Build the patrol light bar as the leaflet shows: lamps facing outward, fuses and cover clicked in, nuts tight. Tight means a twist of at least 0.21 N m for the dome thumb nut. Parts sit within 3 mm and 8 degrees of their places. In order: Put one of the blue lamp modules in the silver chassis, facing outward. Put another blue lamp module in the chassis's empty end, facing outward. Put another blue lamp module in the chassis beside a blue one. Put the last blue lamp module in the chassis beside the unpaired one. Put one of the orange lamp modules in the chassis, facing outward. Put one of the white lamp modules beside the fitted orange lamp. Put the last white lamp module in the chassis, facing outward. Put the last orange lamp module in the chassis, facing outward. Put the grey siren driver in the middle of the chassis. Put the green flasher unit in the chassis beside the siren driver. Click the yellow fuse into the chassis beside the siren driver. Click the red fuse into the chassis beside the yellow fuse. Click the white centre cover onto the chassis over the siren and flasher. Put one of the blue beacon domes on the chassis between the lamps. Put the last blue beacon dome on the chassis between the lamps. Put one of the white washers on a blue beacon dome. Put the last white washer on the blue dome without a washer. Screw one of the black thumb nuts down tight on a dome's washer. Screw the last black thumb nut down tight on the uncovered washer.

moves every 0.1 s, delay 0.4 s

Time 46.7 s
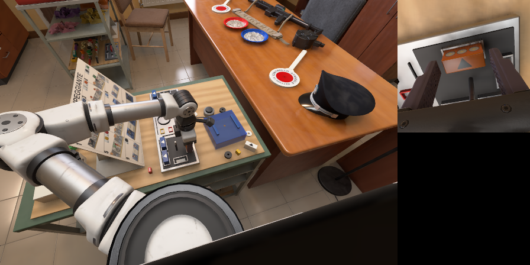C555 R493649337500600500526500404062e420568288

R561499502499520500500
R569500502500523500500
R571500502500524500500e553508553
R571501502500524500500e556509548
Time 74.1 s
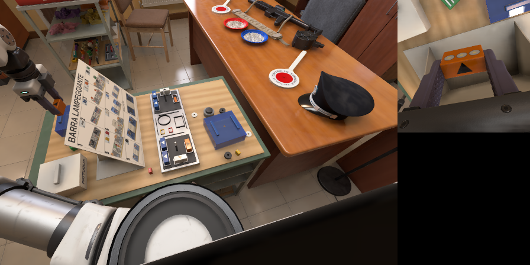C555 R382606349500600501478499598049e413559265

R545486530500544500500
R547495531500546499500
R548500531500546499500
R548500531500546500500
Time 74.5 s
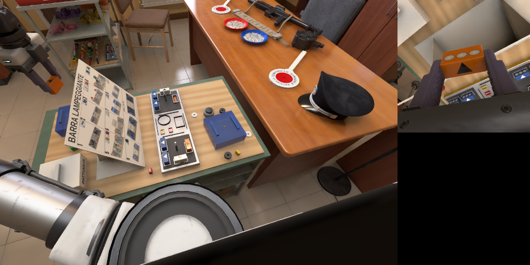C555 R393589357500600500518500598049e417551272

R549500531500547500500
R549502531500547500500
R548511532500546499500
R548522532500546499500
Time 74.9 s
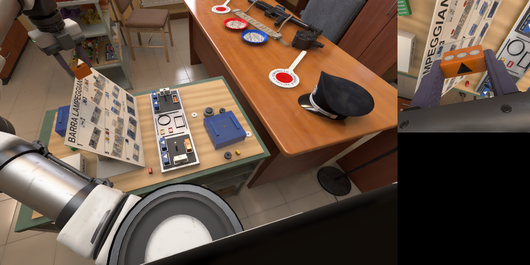C555 R413587370500600500575500566049e421551282

R548537531501547500500
R548548531501547500500
R548553531500547499500
R548554531500547499500
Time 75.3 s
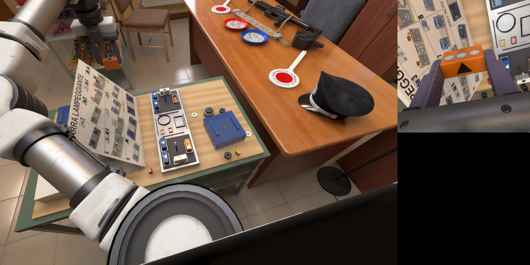C555 R433592383501600500600499505049e427554295

R548554531501546500500
R546554530501545500500
R540554526501539500500
R532554521500532500500
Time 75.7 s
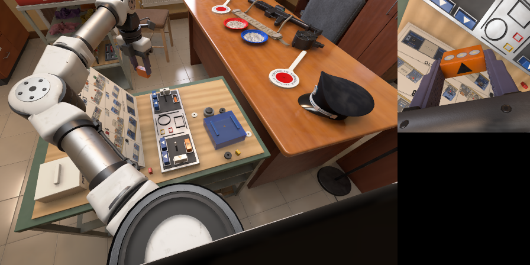C555 R453613396501600499581499441049e435565308

R520553513501521500500
R511549507501511500500
R503537503
R501524501500501500500
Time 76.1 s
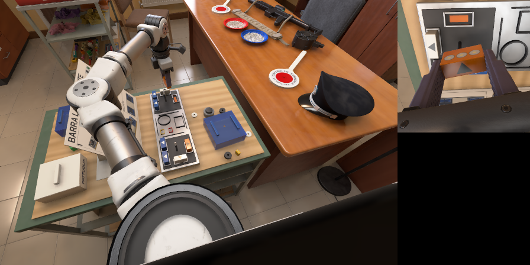C555 R470635407501600499536499407049e446576320

R499511500
R499503500
hold
hold
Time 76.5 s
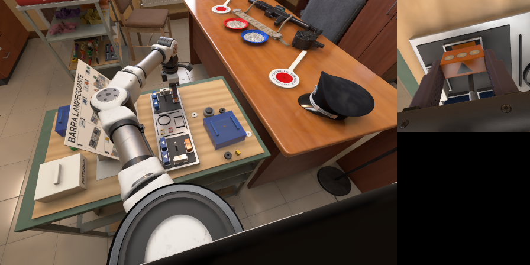C555 R473652409501600500527500404049e450584322

R500500500
R500502499
R500505499
R500507500
R500508500
R500508500
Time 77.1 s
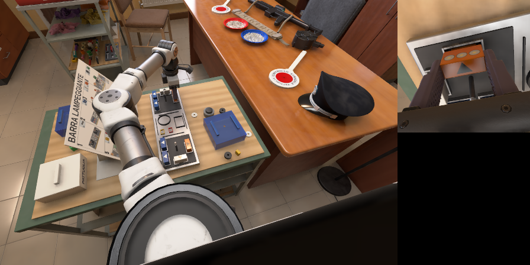C555 R473653409501600500527500404049e450585322

R500505500
R500502500
hold
hold
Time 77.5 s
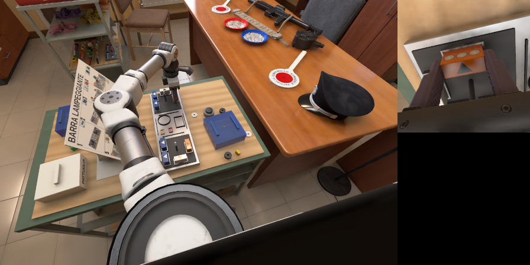C555 R473656409501600500527500404049e450586322

R500500500500500500510
hold
hold
hold
hold
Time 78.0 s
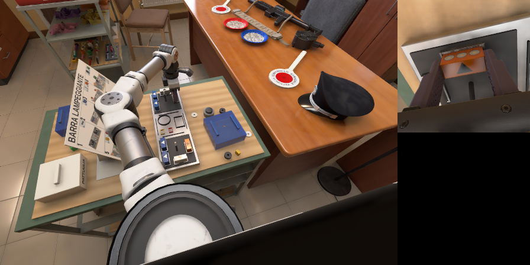C555 R473656409501600500527500404049e450587322

hold
hold
R500492500500500500510e499501499
R500485500e498496499
R501478499500499500500
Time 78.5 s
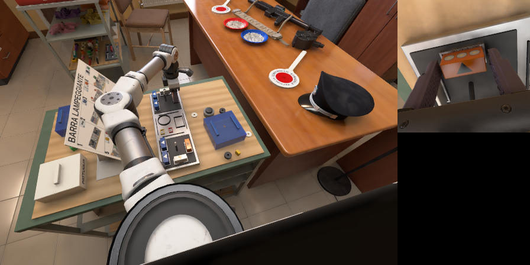C555 R473656409501600500527500404059e450587322

R504476498500498500500
R513482494500493500500
R524492489500487500500
R539499483500480500500
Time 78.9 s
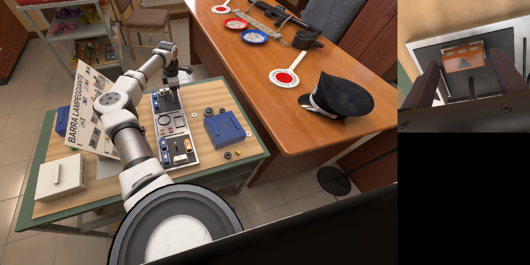C555 R473653409501600500527500404069e450586321

R550500478500475500500
R558500474499471500500
R559501472499469500500
R555504475500471500500
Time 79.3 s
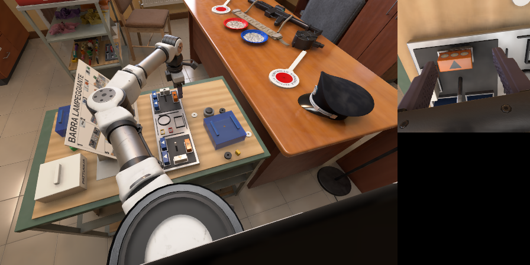C555 R483646405501600501544500410069e448583321

R547507478500475499500
R534512485500482499500
R521514490500489500500
R510510496500495500500
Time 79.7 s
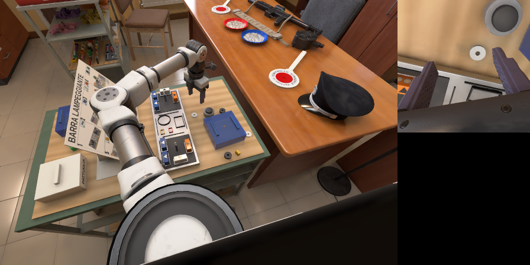C555 R506647394500600500576500435069e451583322

hold
R500500500
hold
R500501500
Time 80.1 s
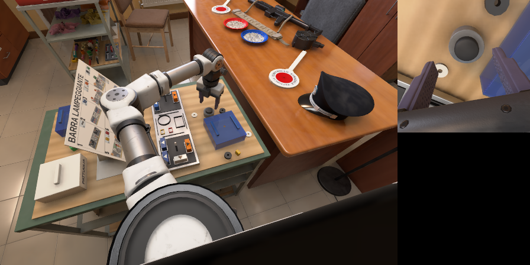C555 R516652389500600500587500451069e454586324

R500509500
R500518500
R500524499
R500524499e501515498
R500519499
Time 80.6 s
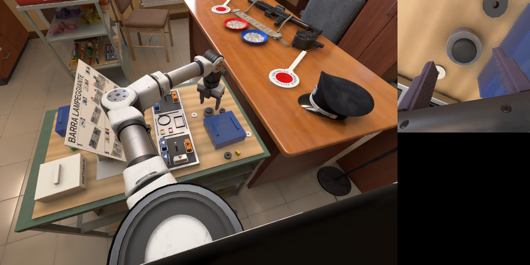C555 R517653389500600500587500451069e454587324

R500512500500500500460
R500507500500500500460
R500504500500500500460
hold
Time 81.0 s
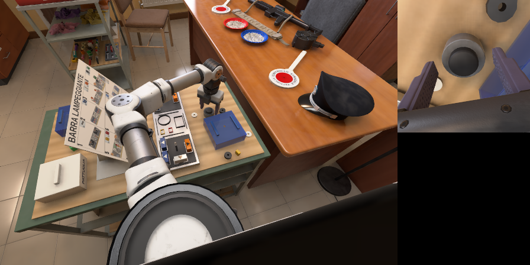C555 R517662389501600500587500451069e455592323

R500500500500500500460
R500500500500500500490
R500500500500500500490
R500500500500500500490
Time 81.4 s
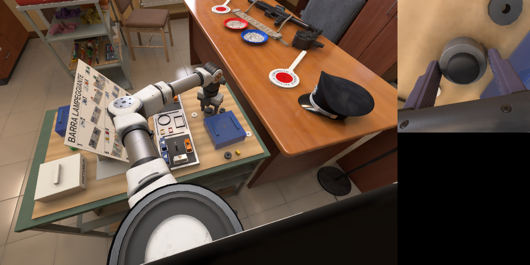C555 R517664389501600500587500451053e455593324

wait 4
R500492500
R499483500500499500500
R493473499500497500500
R484469496500493500500
R468476492500487500500
R453488488500481500500
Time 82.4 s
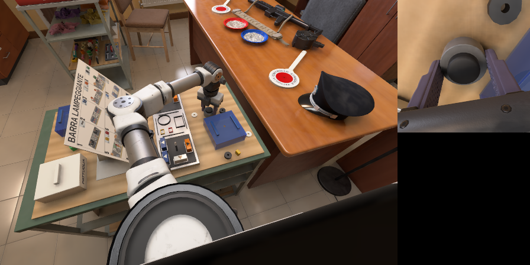C555 R516661389500600500587500451052e454591323

R441496484500476500500
R435498483500473500500
R432499482499472500500e463504462
R433499483499472500500
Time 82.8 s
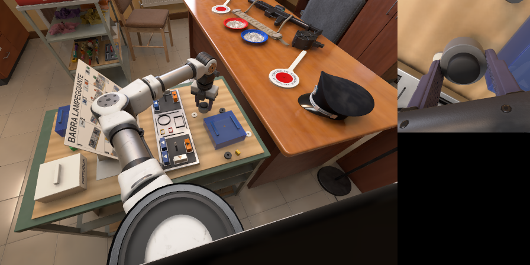C555 R504652386500600500594500467052e444587318

R442500485500476500500
R453500488500480500500
R470505492500487500500
R483508496500493500500
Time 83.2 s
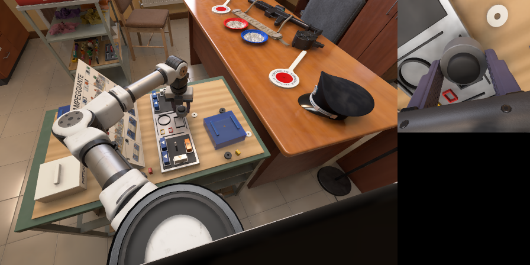C555 R477652378501600500600499506052e429588302

R494507498
R498502499
hold
hold
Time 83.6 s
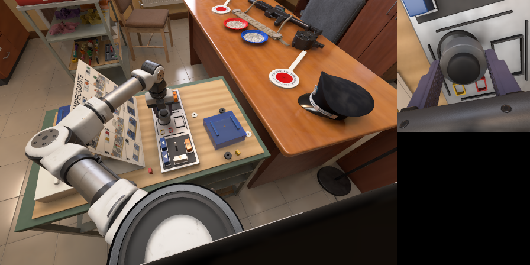C555 R463654375501600500596499526052e423589293

R500500500
R500501500
R500504500
R501506500
R501507500
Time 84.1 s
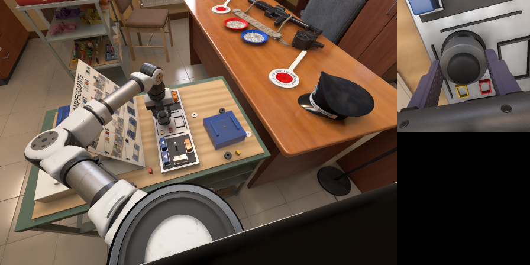C555 R462655375501600500596499527052e423589293

R500506500
hold
R500501500
hold
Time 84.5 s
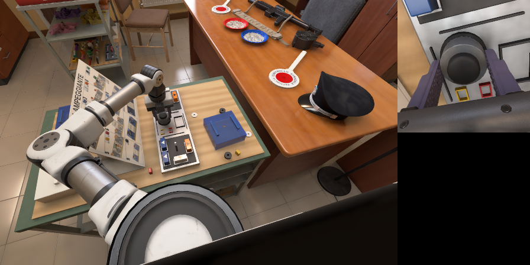C555 R462658375501600500596499527052e423591293

hold
R500500500500500500514
hold
hold
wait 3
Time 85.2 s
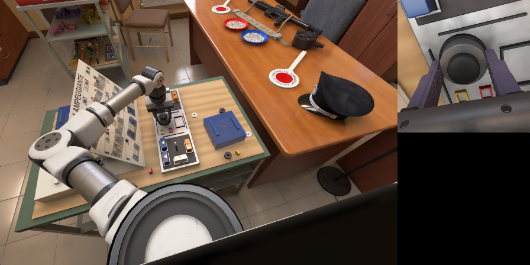C555 R462659375501600500596499527052e423591293

hold
R500493500
R500483500500500500486
R500468500
R499456499
R494449498500499500500
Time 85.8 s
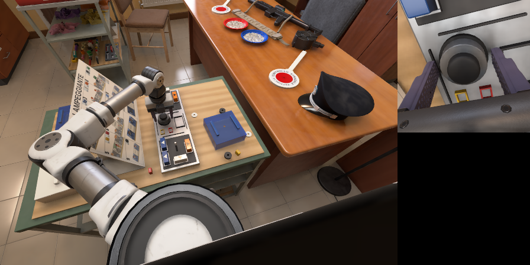C555 R462658375501600500596499527066e423590293

R486447496499498500500
R472446491499496500500e491476486
R458446487500494500500
R445446483500492500500
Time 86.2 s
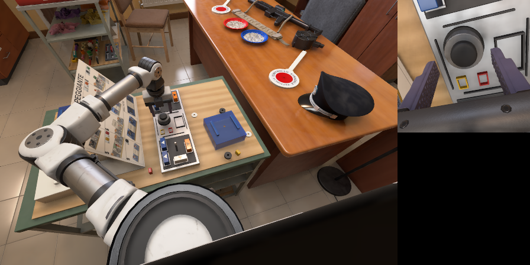C555 R462647375501600501596499527059e422585293

R438446480499491500500
R434446479499491500500e492462468
R434448479500491500500e496461472
R434453480500491500500
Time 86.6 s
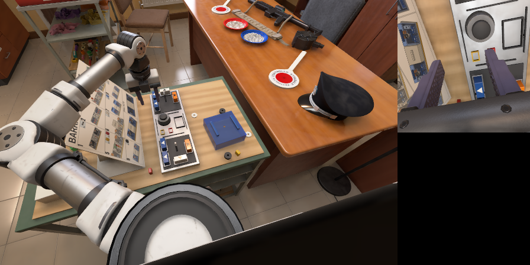C555 R449622370501600501594499533052e417572283

R435462480500491500500
R434477480500491501500
R434491479500491501500
R434506479499491501500
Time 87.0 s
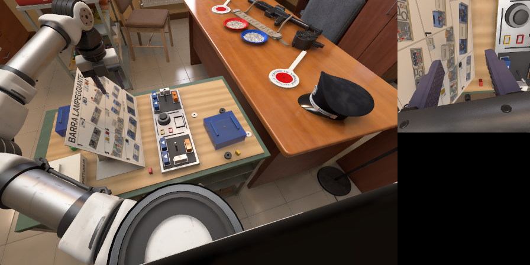C555 R421599361501600500589499545052e415557272

R434518479499491500500
R438534481500491500500
R445546483500492501500
R458554487500494501500
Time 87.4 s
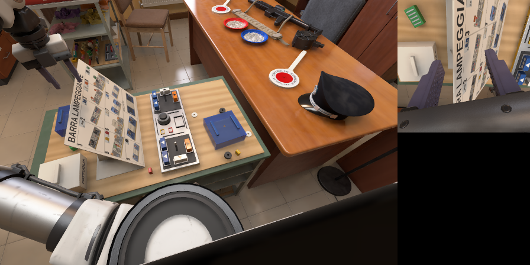C555 R394591353501600501583499556052e414555267

R472556492500497501500
R486556497500498501500
R496555500
R500555500
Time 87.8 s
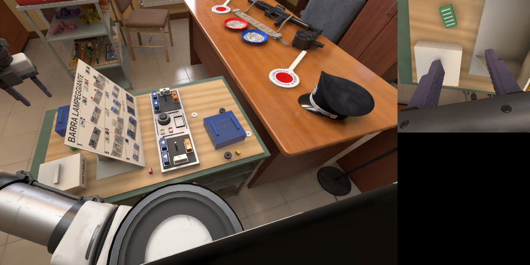C555 R370605345501600500575499566052e413563267

R501555500
R500553500
R500549500
R500537500
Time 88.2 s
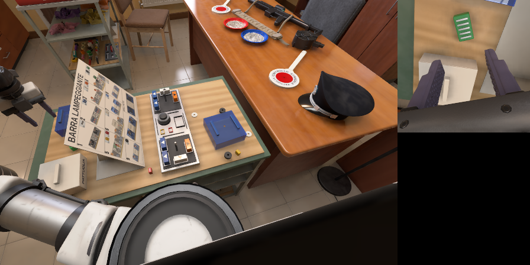C555 R364628343501600500573499568052e411574266

R501524500
R500511500
hold
hold
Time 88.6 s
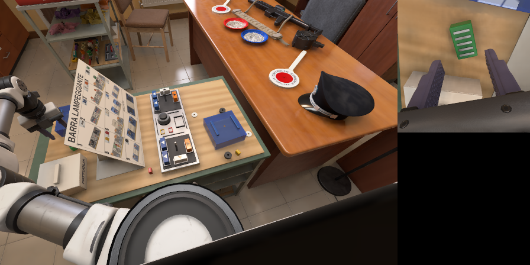C555 R364649343501600500573499568052e412584267

hold
R501507500
R501515500
R501521500
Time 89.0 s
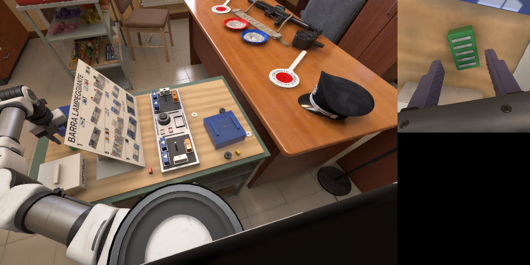C555 R364654343501600500573499568052e412585267

R500520500
R500515500
R500510500500500500460
R500506500500500500460
R500504500500500500460
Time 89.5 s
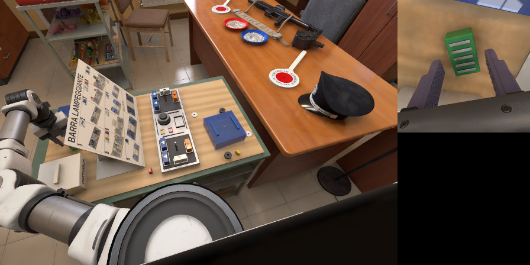C555 R365660343501600500573499568052e413589267

hold
R500500500500500500462
hold
hold
